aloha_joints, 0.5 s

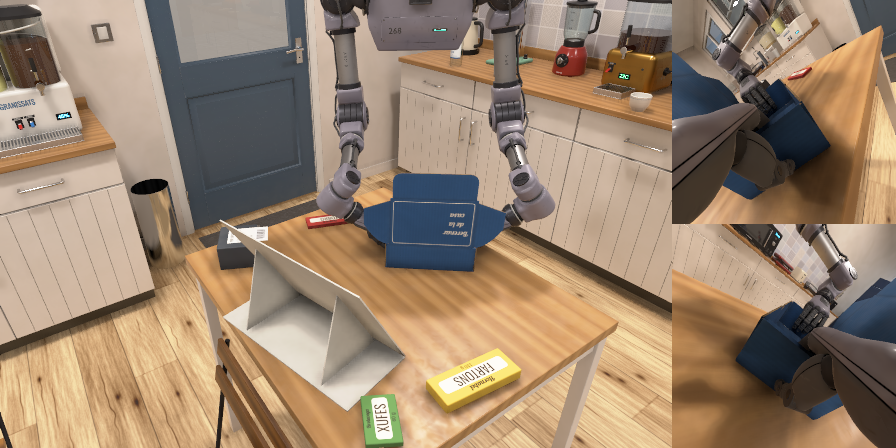R joints -1 -5 80 46 -85 -100, 330 -73 24, -1 24 -97, -6 97 24, 3, tips 17 43 120, 22 62 125, 5 61 124, -12 61 121, -32 65 109. L joints -2 8 81 62 -85 -101, 324 169 26, 0 -27 -96, 3 96 -27, 4, tips 16 -38 122, 21 -57 125, 5 -58 123, -12 -58 120, -33 -69 109. Torso joints 644. Base. Camera 1527 -46 810, -85 -12 -51, -12 99 -4
[-0.041, 0.145, 1.411, 1.075, -1.491, -1.771, 0.04, 0.016, -0.038, 0.122, 0.021, -0.057, 0.125, 0.005, -0.058, 0.123, -0.012, -0.058, 0.120, -0.033, -0.069, 0.109, -0.015, -0.093, 1.397, 0.800, -1.489, -1.748, 0.03, 0.017, 0.043, 0.120, 0.022, 0.062, 0.125, 0.005, 0.061, 0.124, -0.012, 0.061, 0.121, -0.032, 0.065, 0.109, 0.644, 0.000, 0.000, 0.000]

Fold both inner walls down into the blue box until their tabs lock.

[-0.032, 0.137, 1.375, 1.075, -1.478, -1.792, 0.00, 0.019, -0.066, 0.108, 0.020, -0.040, 0.117, 0.005, -0.053, 0.121, -0.012, -0.056, 0.120, -0.033, -0.067, 0.109, -0.014, -0.086, 1.387, 0.821, -1.488, -1.757, 0.00, 0.018, 0.063, 0.110, 0.021, 0.046, 0.119, 0.005, 0.055, 0.122, -0.012, 0.058, 0.120, -0.032, 0.065, 0.109, 0.642, 0.000, 0.000, 0.000]
